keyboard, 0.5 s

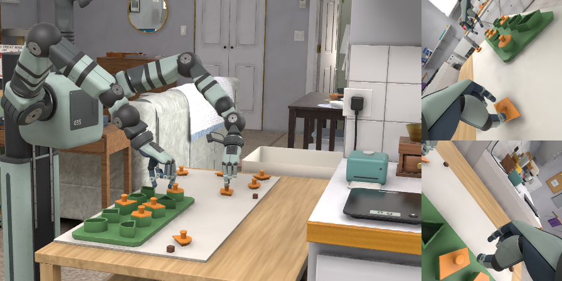R -122 428 1655, 0 100 0, 97 0 -26, 18, tips 13 18 105, 13 61 106, 5 36 62, -8 34 55. L 61 497 1960, 0 100 0, 11 0 99, 16, tips 13 -19 104, 13 -59 105, 5 -37 62, -9 -33 55. Base. Camera 1305, 0 18 98, 100 -2 0

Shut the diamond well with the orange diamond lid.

L> f12 x10 thumb 0 -4 0 index 0 5 0
